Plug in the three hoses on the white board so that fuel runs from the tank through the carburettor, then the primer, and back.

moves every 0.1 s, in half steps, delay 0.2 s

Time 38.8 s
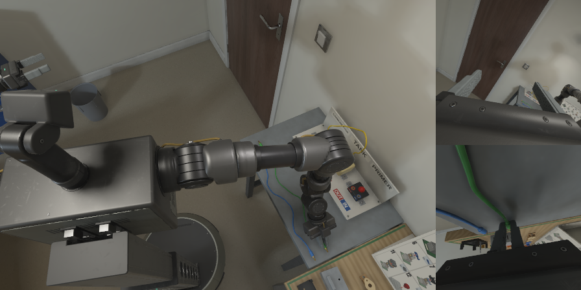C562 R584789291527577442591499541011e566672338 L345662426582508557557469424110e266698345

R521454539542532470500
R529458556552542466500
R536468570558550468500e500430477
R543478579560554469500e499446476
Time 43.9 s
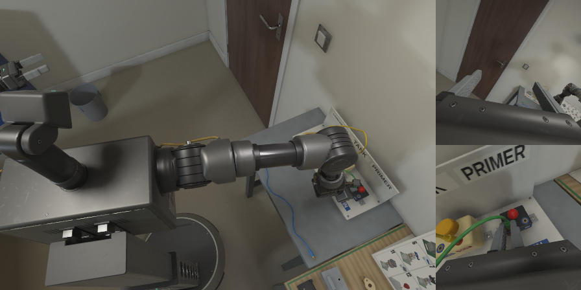C562 R621780346576563517521501402011e567669337 L344663426582508557557469424110e266698345

R500510500
R500504500
R500500500
R500498500
hold
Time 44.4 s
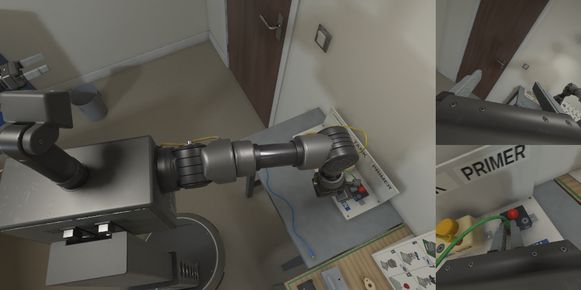C562 R621780346575564517521501402011e567668337 L344663426582508557557469424110e266698345

hold
hold
R498498499500500500515
hold
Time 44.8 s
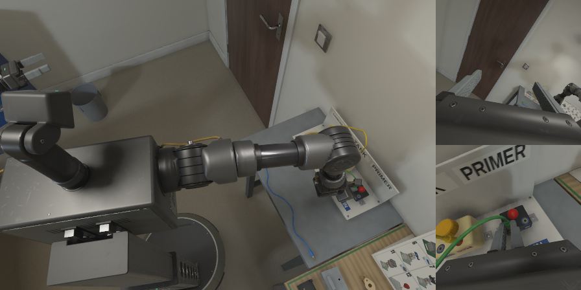C562 R621780346574565517521501402011e567667336 L345662426582508557557469424110e266698345

hold
hold
R500498500
R496496500
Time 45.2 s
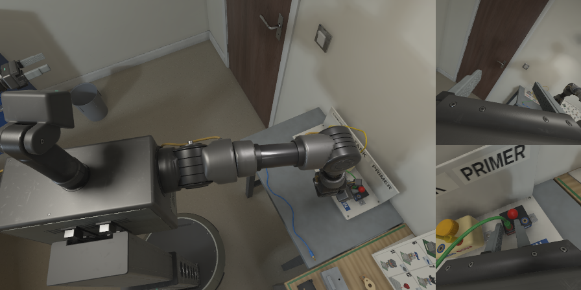C562 R621779346574565517521501402026e567667336 L345662426582508557557469424110e266698345

R489490498
R473476495
R454460490
R436448489503500502500
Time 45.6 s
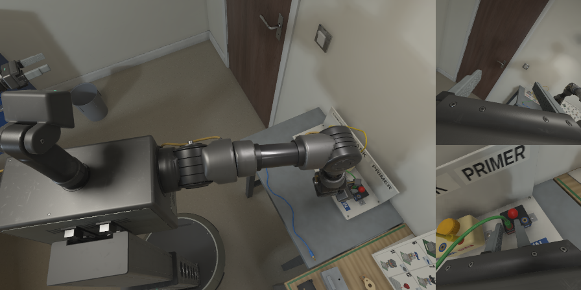C562 R620779346574565517521501402026e567666336 L345662426582508557557469424110e266698345

R426444494509498508500
R416454509522498518500e500444469
R408468527534496533500e499454468
R397482551544498551500e497460475
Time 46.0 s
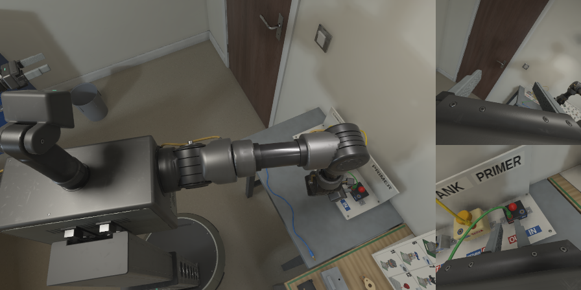C562 R609769345573566519521504402026e568656332 L345662426582508557557469424110e266698345

R390492570547500565500
R380496583540504575500
R374498589530508576500
R371498589521512577500
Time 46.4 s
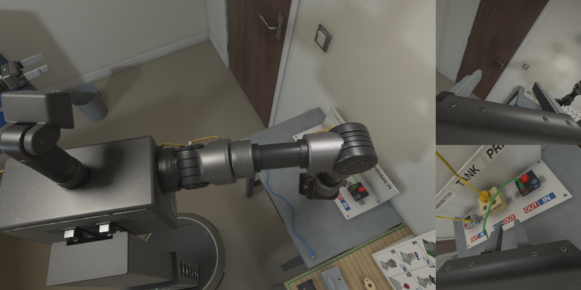C562 R586765355546579541513539409026e567645326 L345662426582508557557469424110e266698345

R372498587513514574500
R375498587505514571500
R378500586500514568500
R378504586494514570500
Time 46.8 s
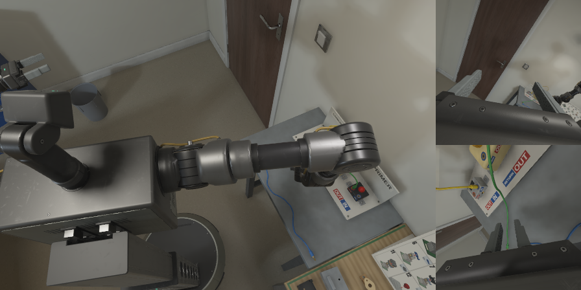C562 R564764371512586549486551415026e567643325 L344662426582508557557469424110e266698345

R383508585490512569500
R402520578483510565500
R423534570480508558500
R451548556479506546500
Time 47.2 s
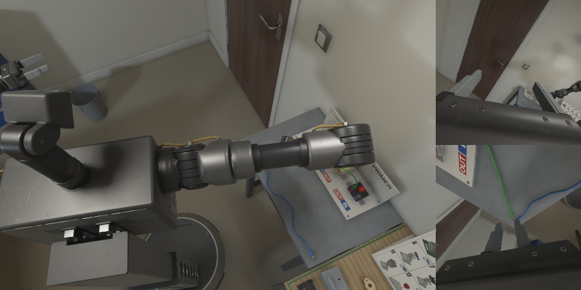C562 R538765389472584547455532417026e567652332 L345662426582508557557469424110e266698345

R474556545480502535500
R494554529485500524500
R504544517492500514500
R507528504
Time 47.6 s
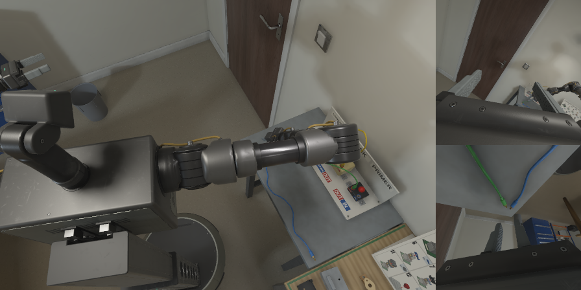C562 R529773399451578538446507416026e567664339 L345663426582508557557469424110e266698345

R504516500499502502500
hold
R500502500500500500500
hold
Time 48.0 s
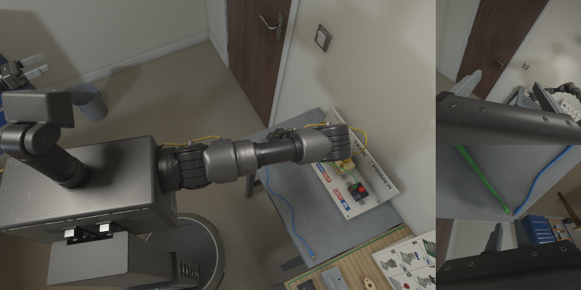C562 R530780401446576535446500416026e565671344 L345662426582508557557469424110e266698345

hold
hold
R500502500500498500497
R499508502500494500500
